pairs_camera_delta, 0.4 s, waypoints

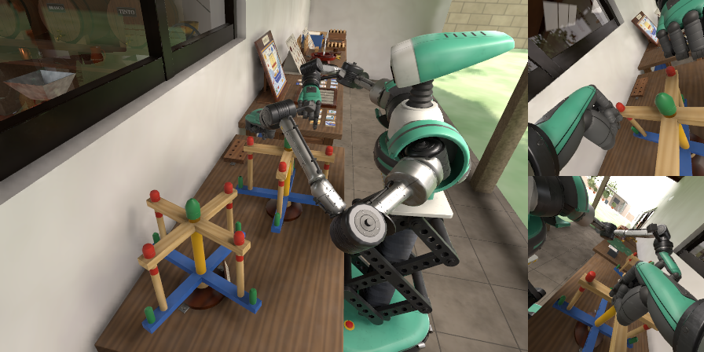R 171 -171 1049, 1 97 25, -15 25 -96, 0, tips 21 44 80, 18 47 124, 6 43 74, -10 40 66, -22 38 60. L -2 -124 973, -7 60 80, 39 75 -53, 0, tips 21 -44 80, 18 -47 124, 6 -44 74, -10 -40 66, -22 -39 60. Base. Camera 774, 2 -83 -56

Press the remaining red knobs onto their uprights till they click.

R: position x=+40 y=+37 z=-52 rotation rx=-0.3 ry=-12.0 rz=-8.4 thumb thumb_x=+0 thumb_y=+0 thumb_z=+1 index index_x=+0 index_y=+1 index_z=+0 middle middle_x=+0 middle_y=+0 middle_z=+0 ring ring_x=+0 ring_y=+0 ring_z=+0 little little_x=-1 little_y=+0 little_z=+1 | L: position x=-41 y=-35 z=+53 rotation rx=+0.1 ry=-4.7 rz=-2.3 thumb thumb_x=+0 thumb_y=-1 thumb_z=+0 index index_x=+0 index_y=-1 index_z=+0 middle middle_x=+0 middle_y=+0 middle_z=+0 ring ring_x=+0 ring_y=+0 ring_z=+1 little little_x=+0 little_y=+0 little_z=+0 | base forward=-1 left=+0 turn_left=+0.0
